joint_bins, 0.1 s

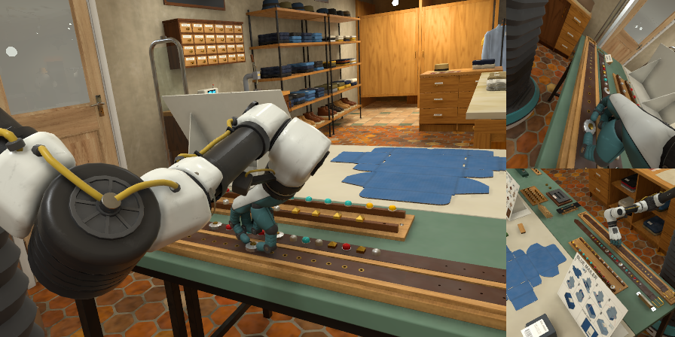R joints 10 42 93 79 -87 -69, 411 -352 21, 2 5 -100, 29 96 5, 12, tips 17 27 107, 18 65 108, 6 44 70, -10 40 62, -21 39 56. Torso joints 418. Base. Camera -107 -703 343, 81 52 -27, 52 -85 -10

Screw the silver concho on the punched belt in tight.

110 134 145 115 159 169 0 127 129 127 128 128 127 128 128 126 128 128 127 129 129 128 128 128 128 128
